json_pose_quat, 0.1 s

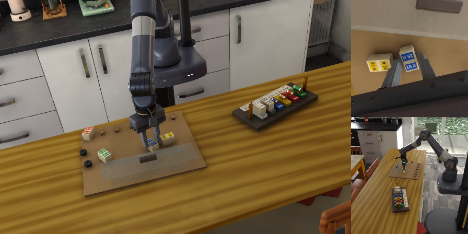R 564 -195 42, 0 0 -100, 31 -95 0, 36. Base. Camera 1523 -341 823, -79 20 -58, 30 95 -9
{"arm": {"position": [0.564, -0.195, 0.042], "rotation": [0.001, 0.987, 0.159, -0.001], "gripper": 0.036}, "base": [0.000, 0.000, 0.000]}

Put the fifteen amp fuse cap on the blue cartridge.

{"arm": {"position": [0.564, -0.195, 0.035], "rotation": [0.001, 0.987, 0.159, 0.000]}}
